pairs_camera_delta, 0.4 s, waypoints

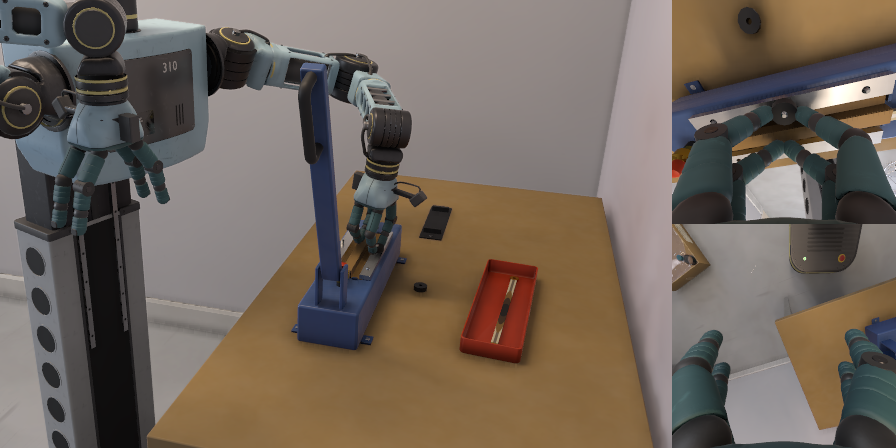R -280 -24 914, -3 92 38, 57 -30 77, 112, tips 19 -66 131, 19 66 131, -19 66 131, -19 -66 131. L 61 31 1353, -14 89 43, -49 32 -81, 18, tips 18 17 131, 19 -17 131, -19 -6 127, -19 6 127. Base. Camera 640, 3 -92 -38

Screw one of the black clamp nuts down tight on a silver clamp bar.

R: position x=+0 y=+0 z=+0 | L: position x=+16 y=-4 z=+9 rotation rx=-1.8 ry=+54.5 rz=+22.7 grip=-15 thumb thumb_x=+0 thumb_y=-12 thumb_z=-4 index index_x=-1 index_y=+19 index_z=-8 middle middle_x=+0 middle_y=+7 middle_z=-3 ring ring_x=+0 ring_y=-7 ring_z=-3 | base forward=+0 left=+0 turn_left=+0.0
